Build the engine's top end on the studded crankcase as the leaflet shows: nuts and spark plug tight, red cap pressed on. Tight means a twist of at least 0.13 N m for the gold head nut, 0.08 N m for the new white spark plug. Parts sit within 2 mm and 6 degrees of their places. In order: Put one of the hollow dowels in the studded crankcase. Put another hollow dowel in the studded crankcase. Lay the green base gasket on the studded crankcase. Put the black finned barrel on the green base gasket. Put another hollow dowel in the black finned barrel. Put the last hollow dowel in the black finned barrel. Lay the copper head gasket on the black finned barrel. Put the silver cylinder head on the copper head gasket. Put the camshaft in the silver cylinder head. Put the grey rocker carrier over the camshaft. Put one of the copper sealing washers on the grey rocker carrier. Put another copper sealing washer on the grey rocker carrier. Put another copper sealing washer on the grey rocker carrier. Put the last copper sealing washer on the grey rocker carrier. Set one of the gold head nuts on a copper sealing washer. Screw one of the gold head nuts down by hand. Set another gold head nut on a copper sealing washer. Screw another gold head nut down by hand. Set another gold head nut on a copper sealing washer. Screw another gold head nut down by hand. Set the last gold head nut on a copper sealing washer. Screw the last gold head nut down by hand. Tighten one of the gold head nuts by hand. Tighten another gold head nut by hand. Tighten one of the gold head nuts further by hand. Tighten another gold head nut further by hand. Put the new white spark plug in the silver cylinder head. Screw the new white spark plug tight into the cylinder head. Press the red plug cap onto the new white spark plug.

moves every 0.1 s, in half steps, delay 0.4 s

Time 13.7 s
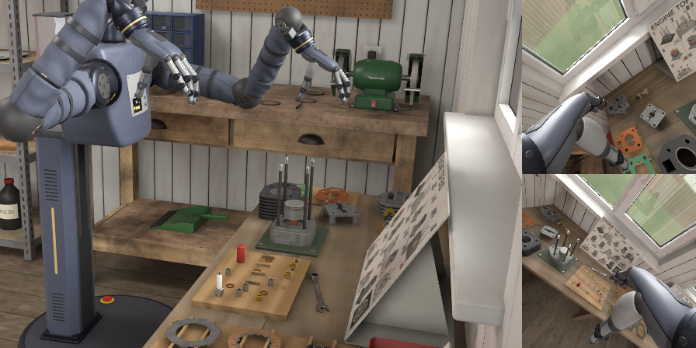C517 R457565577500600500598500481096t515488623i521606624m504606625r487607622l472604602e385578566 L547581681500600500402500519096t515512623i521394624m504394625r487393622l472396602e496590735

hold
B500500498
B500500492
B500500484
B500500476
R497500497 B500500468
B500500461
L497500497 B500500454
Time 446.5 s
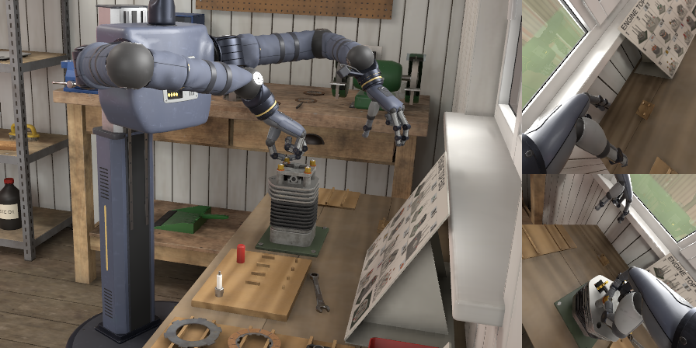C517 R523613628501600500599499512001t517535606i519557609m506545563r490543556l478542551e442549570 L588605671499600500426499568094t515508624i524399625m506399625r490459566l479461560e552554766

hold
hold
Rt502510495i502490494
Rt499500500i501500500
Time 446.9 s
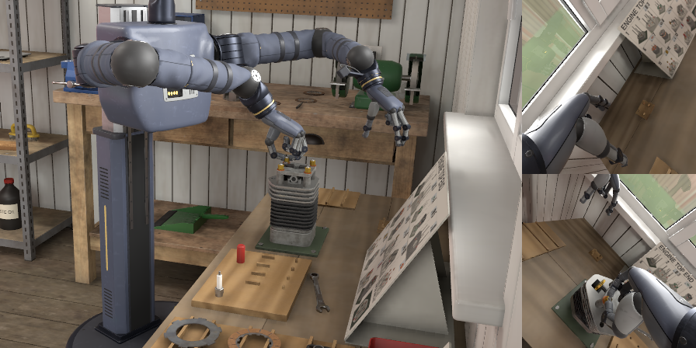C517 R523613628501600500600499499001t517535606i519557609m506545563r490543556l478542551e443549570 L588605671499600500426499568094t515508624i524399625m506399625r490459566l479461560e552553766

Rt500498500i500501500
Rt499497500i499503500
Rt500496500i499504500
Rt500495500i499507499m500499503r500499502l500499501
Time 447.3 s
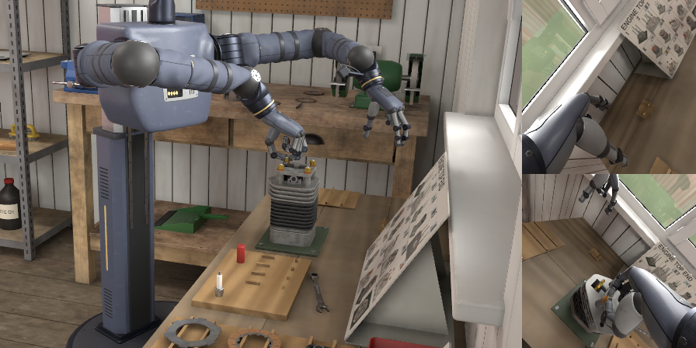C517 R523613628501600500600499499001t517535606i519557608m506545563r490543556l478542551e443549570 L588605671499600500426499568094t515508624i524399625m506399625r490459566l479461560e552553766

Rt501497500i499505499m500499506r500496504l501497503
R500498500r500499505l500499504
Rt501500501m500500506r500499503l501499503
Rm500500506r500501505l500501504
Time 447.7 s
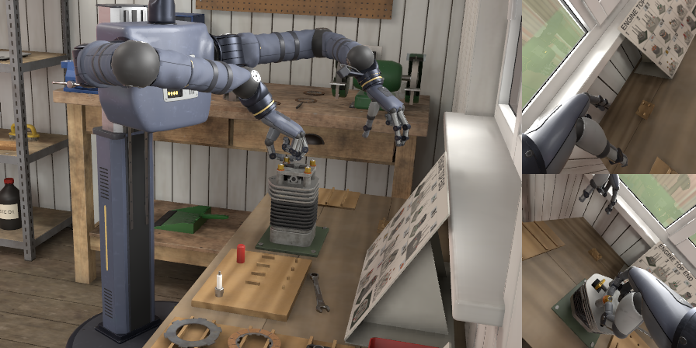C517 R523613628501600500600499499007t516531606i519561609m506545563r490543556l478542551e443549570 L588605671499600500426499568094t515508624i524399625m506399625r490459566l479461560e552553766

Ri500499500l501499504
Rl501499504
Rm500500501r500500502
R500500500500496500500
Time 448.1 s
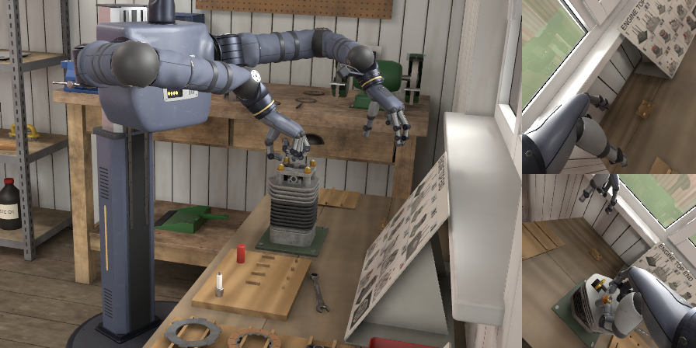C517 R523613628501600500600499499011t517529606i518565608m506544570r490541561l478540555e443549570 L588605671499600500426499568094t515508624i524399625m506399625r490459566l479461560e552553766

R500500500500492500500r500499501
R500500500500484500500m500500501r500499501
R500500500500476500500
R500500500500470500500
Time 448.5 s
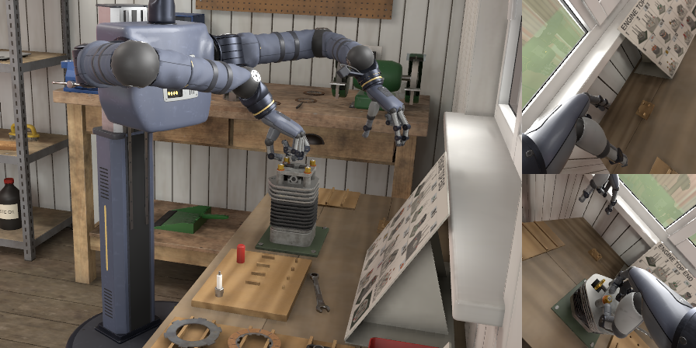C517 R523613628501600500600499500010t518529607i518565608m506544574r490541565l479539559e443549570 L588605671499600500426499568094t515508624i524399625m506399625r490459566l479461560e552553767

R499500501501466501500
R500500500500466500500
R501498499500468500500
R500500500500474500500
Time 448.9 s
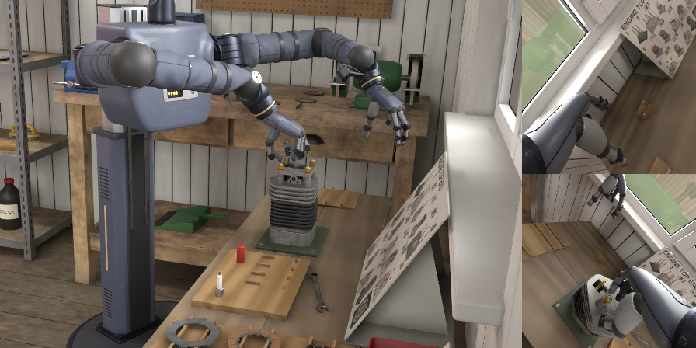C517 R523613628501600500599499514010t518529607i518565608m506544574r490540566l479539559e441549569 L588605671499600500426499568094t515508624i524399625m506399625r490459566l479461560e552553767

R501500501500482500500
R500500500500490500500e501496501
hold
hold
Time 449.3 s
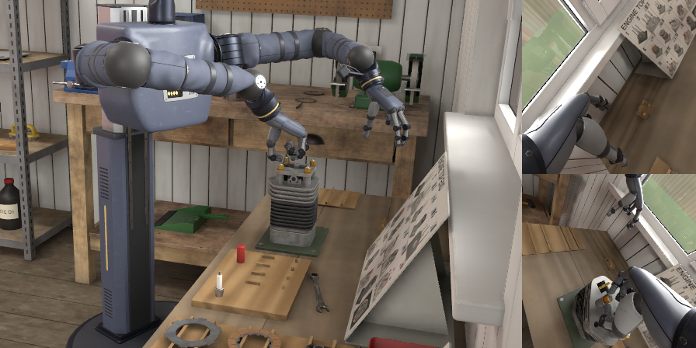C517 R523613628500600500592500538010t518529607i518565608m506544574r490540566l479539559e439550569 L588605671499600500426499568094t515508624i524399625m506399625r490459566l479461560e552553767

hold
Rt500505500i500495500
hold
Ri500495500
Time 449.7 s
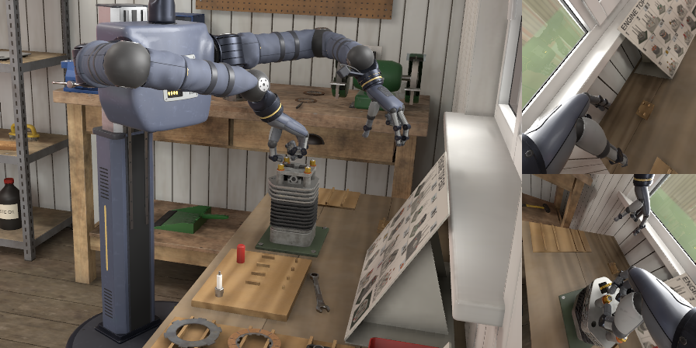C517 R523613628500600500590500544010t518529607i518565608m506544574r490540566l479539559e439549569 L588605671499600500426499568094t515508624i524399625m506399625r490459566l479461560e552553766

Ri501495500
Rt500497499i500499499
Rt501504496i502493496m500500498r500500499l500501499
Rt502513492i503487491m500500497r500500497l500500498
Rt502518490i504483488m500500497l501500497
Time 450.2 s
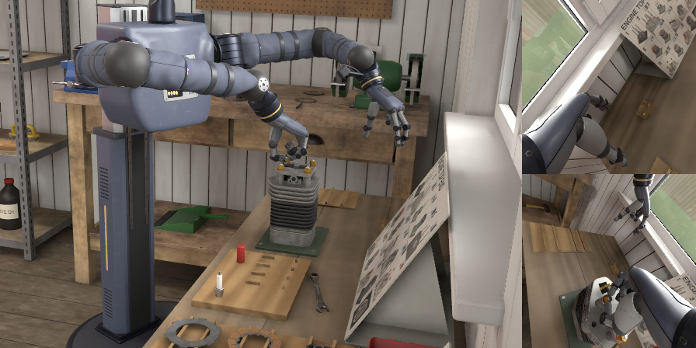C517 R523613628500600500590500544004t518533607i518559608m506544574r490540566l479539559e439549569 L588605671499600500426499568094t515508624i524399625m506399625r490459566l479461560e552553766

Ri501483489m500500497r500500497l501500497
Rt502517491i500482489m500500497r500500497
Ri503481488m500500497r500500497l500500498
Rt503517490m500500497r500500497l500500498
Rm500500497l500501498
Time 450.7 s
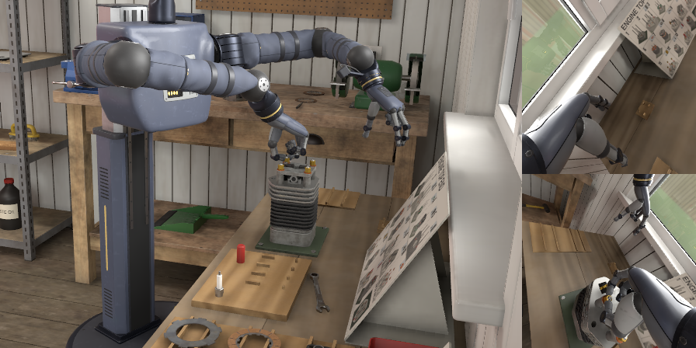C517 R523613628500600500590500544002t517535605i520559608m506544571r490540563l479539556e440549569 L588605671499600500426499568094t515508624i524399625m506399625r490459566l479461560e552553767

Rm500500497r500501497l500501498
hold
R500502497500504500500m500500497r500501498l500501498
R500502497500510500500
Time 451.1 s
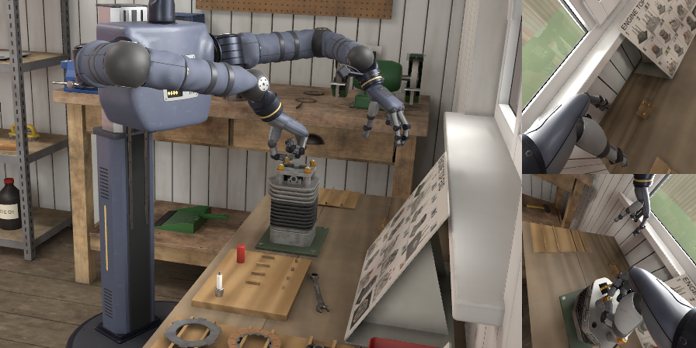C517 R523613628500600500590500544002t517535606i518559608m506544567r490540560l479539554e440549569 L588605671499600500426499568094t515508624i524399625m506399625r490459566l479461560e552553767

R500502497500516500500
R500502497500524500500m500501499r499501499l500501499
R500502497500532500500
R499502499500534500500
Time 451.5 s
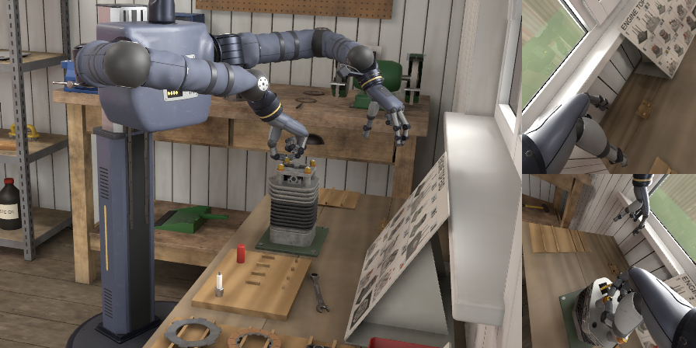C517 R523613628501600500591500542002t517535606i518559608m506544564r490541557l478541552e440549569 L588605671499600500426499568094t515508624i524399625m506399625r490459566l479461560e552553767

R499502499500536500500
R500502497501536501500e515496508
R499502499500536500500
R499502499500534500500
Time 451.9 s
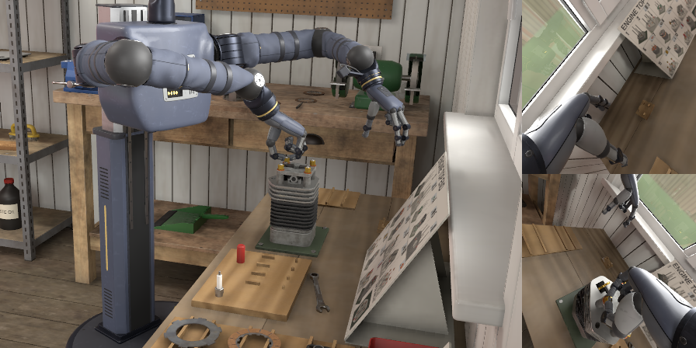C517 R523613628501600500598499521002t517535606i518559608m506545563r490542556l478542551e441548569 L588605671499600500426499568094t515508624i524399625m506399625r490459566l479461560e552553767

R499502499500534500500
R497502500500534500500
R499502501499534501500e525494514
R499502501499532501500
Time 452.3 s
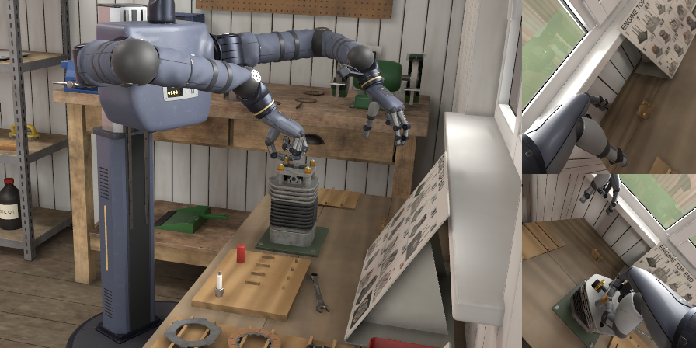C517 R523613628501600500600499494002t516535606i518558608m506545563r490542556l478542551e444548571 L588605671499600500426499568094t515508624i524399625m506399625r490459566l479461560e552553766

R499502501500526500500
R499502501501518501500
R499502501501510501500
hold
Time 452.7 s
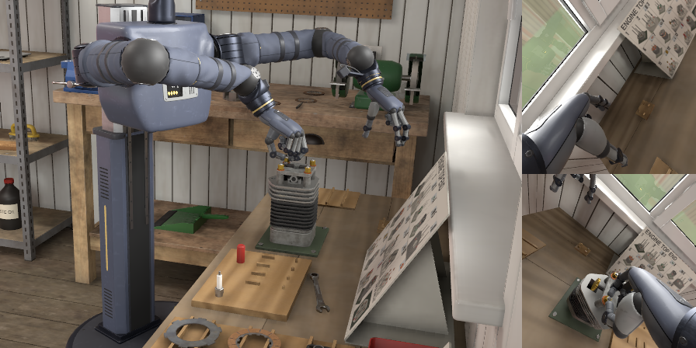C517 R523613628501600499595499468001t515535606i518557608m506545563r490542556l478542551e449548574 L588605671499600500426499568094t515508624i524399625m506399625r490459566l479461560e552553766

hold
R499502501499500501500t505513493i503486491r500501499
Rt502505498i501495498r500501500
Rt500499500i500501500r500499500
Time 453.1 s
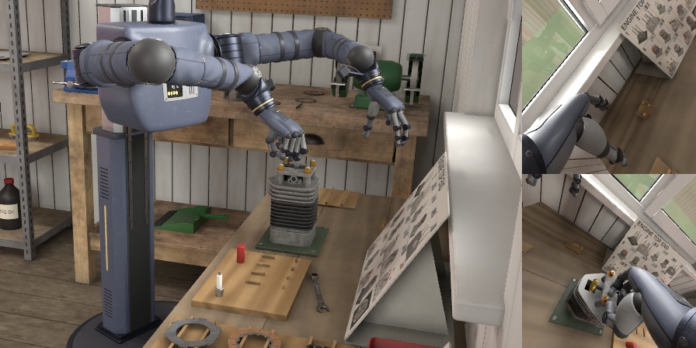C517 R523613628501600500592499460001t515535606i518557608m506545563r490542556l478542551e450548575 L588605671499600500426499568094t515508624i524399625m506399625r490459566l479461560e552553766

Rt500497500i500502500r500499500
Rt500496501i500504500
Rt500495501i499504500
Rt501497500i499506500m500499505r500499502l500499504
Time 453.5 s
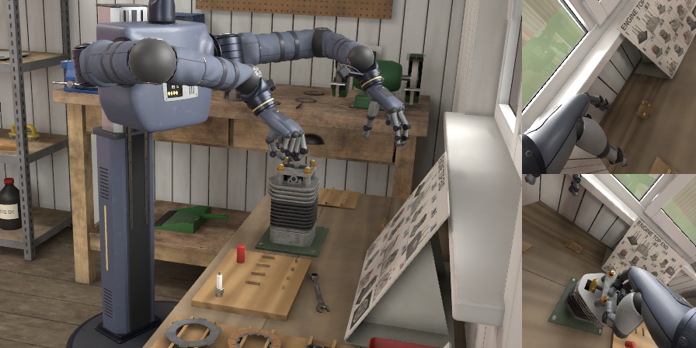C517 R523613628500600499592500460001t515535606i519557608m506545563r490542556l478542551e451548575 L588605671499600500426499568094t515508624i524399625m506399625r490459566l479461560e552553766

Ri499504500m500499506r500499506l500499503
Rt502500500m500500506r500499505l501498506
Rm500500506l500500503
Rm500500505r500500502l500500503
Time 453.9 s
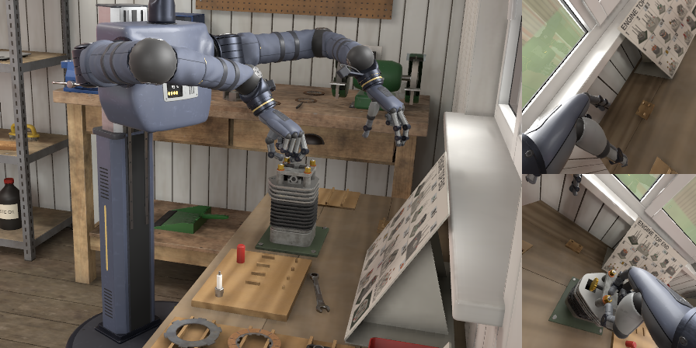C517 R523613628500600500592500460009t515530606i518563608m506544564r490541556l478541551e451548575 L588605671499600500426499568094t515508624i524399625m506399625r490459566l479461560e552553767

Rm500500504r500500502l500500502
Rr500500502
Rr500500502
R500498500500494500500m500500501r500500502l501500501
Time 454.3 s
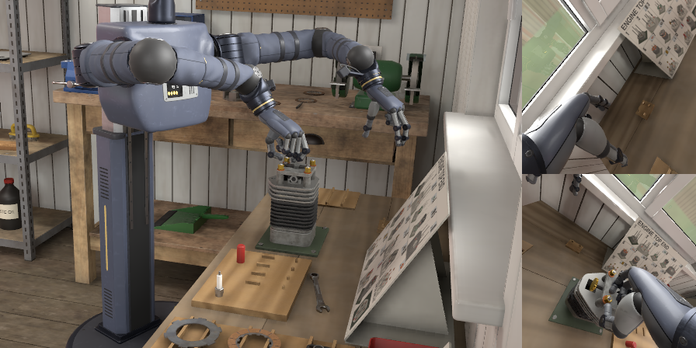C517 R523613628500600500592500460010t517530606i517565608m506544572r490540562l478540556e451548575 L588605671499600500426499568094t515508624i524399625m506399625r490459566l479461560e552553767

R500498500500486500500r500500502
R500500500500478500500
R500500500500470500500r500500501l500499501e478500486
R500500500500466500500
R500500500501464499500
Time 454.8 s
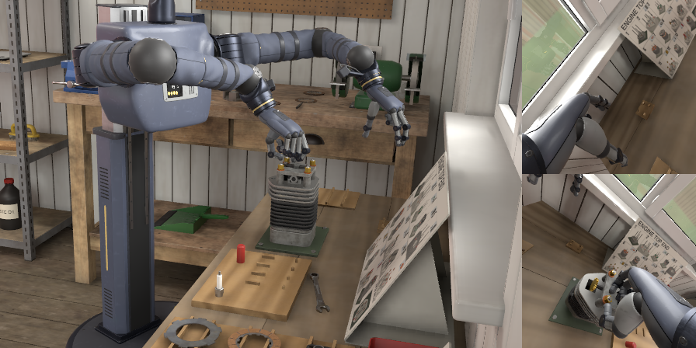C517 R523613628500600500593500463010t517530606i517565608m506544574r490540565l478540558e450548574 L588605671499600500426499568094t515508624i524399625m506399625r490459566l479461560e552553766

R500500500501462499500e475496489
R500500500500464500500
R500498500500466500500
R501498499500468500500
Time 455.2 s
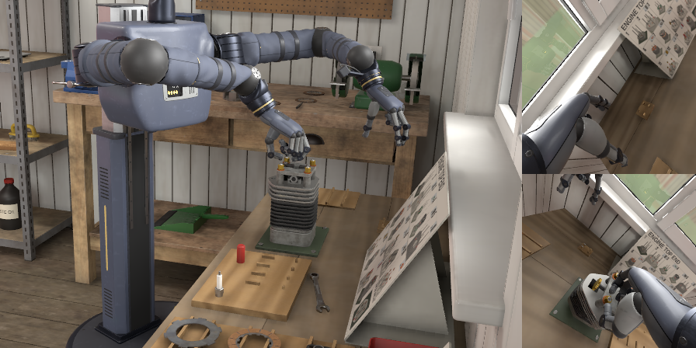C517 R523613628500600499599500486010t517530606i517565608m506544574r490540566l478539560e445548571 L588605671499600500426499568094t515508624i524399625m506399625r490459566l479461560e552553766

R501500499500476500500
R500500500500484500500
hold
hold
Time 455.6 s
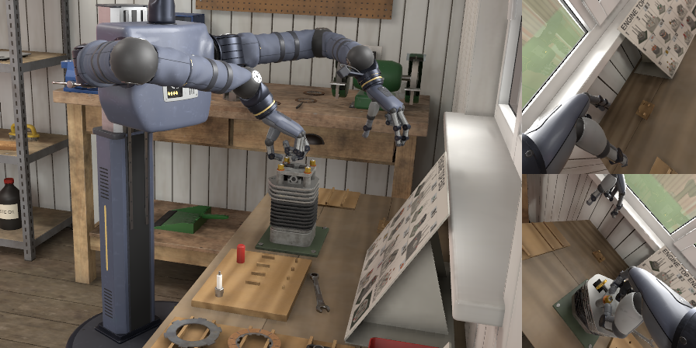C517 R523613628500600499599500513010t517530606i517565608m506544574r490540566l478539560e441547570 L588605671499600500426499568094t515508624i524399625m506399625r490459566l479461560e552553767

hold
Rt500505500i500495500
hold
Ri501495500
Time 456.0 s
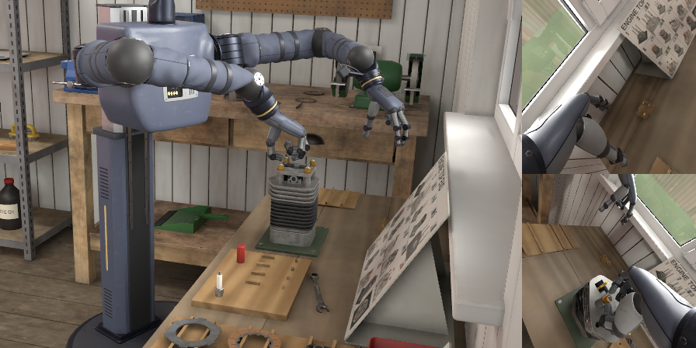C517 R523613628500600499597500523010t517530606i517565608m506544574r490540566l478539560e441548569 L588605671499600500426499568094t515508624i524399625m506399625r490459566l479461560e552553767

Rt500501500i501494500
Rt501496500i501494500
Rt501500499i501497498
Rt501509495i502491493m500500498r500500498l501501498
Rt502517491i503485489m500500497r500500497
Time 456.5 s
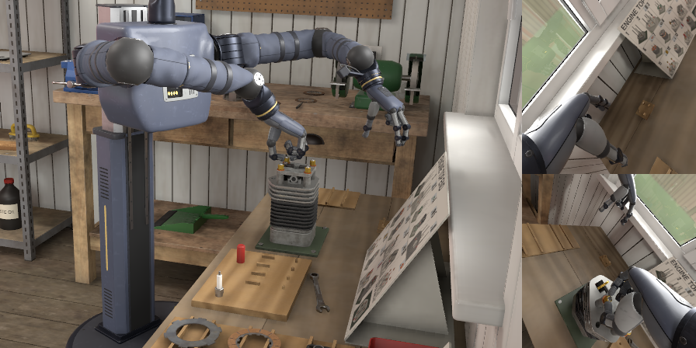C517 R523613628500600499597500523004t517534607i518560608m506544574r490540566l478539560e441548569 L588605671499600500426499568094t515508624i524399625m506399625r490459566l479461560e552553766

Rt501513493i502487492m500500497l501500497
Rt501513494i502486492m500500497r500500497l501500498
Rt502515492i503484490m500500497r500500497l500500498
Rt501517491i502482489m500500497l500500498
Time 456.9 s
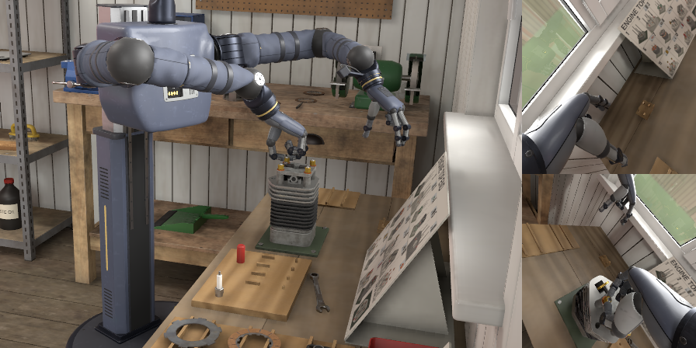C517 R523613628500600499597500523002t518534606i519558608m506544573r490540565l479539559e441548570 L589605671499600500426499568094t515508624i524399625m506399625r490459566l479461560e552553767

Rt502518489i503481487m500500497r500500497l500500498
Rm500500497l500501498
Rm500500497r500501497l500501498
R499502499500502500500m500500497l500501498
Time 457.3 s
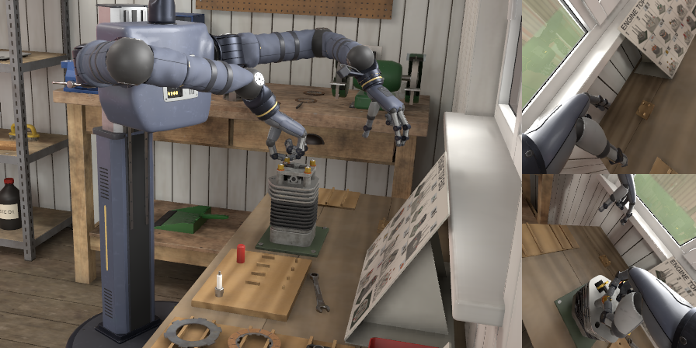C517 R523613628500600500597500523002t518534606i519558608m506544569r490540561l479540556e441548570 L588605671499600500426499568094t515508624i524399625m506399625r490459566l479461560e552553766

R499502499500508500500
R499502499500518500500m500501498r500501498l500501498
R499502499501526501500
R499502499500532500500
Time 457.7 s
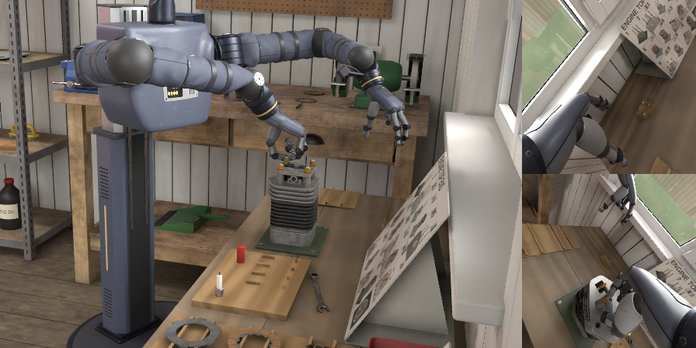C517 R523613628500600499597500523002t517534606i518558608m506544565r490541558l478541553e441548570 L588605671499600500426499568094t515508624i524399625m506399625r490459566l479461560e552553767

R499502499500534500500r499502499
R497502500500534500500e519492512
R497502500500534500500
R497500500500528500500
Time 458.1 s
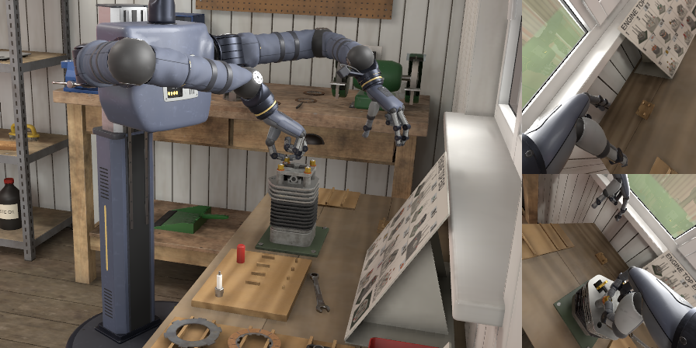C517 R523613628500600500600500508002t517535606i518558608m506545563r490542556l478542551e442548570 L588605671499600500426499568094t515508624i524399625m506399625r490459566l479461560e552553767

R499500501500520500500
R499500501500512500500
hold
hold
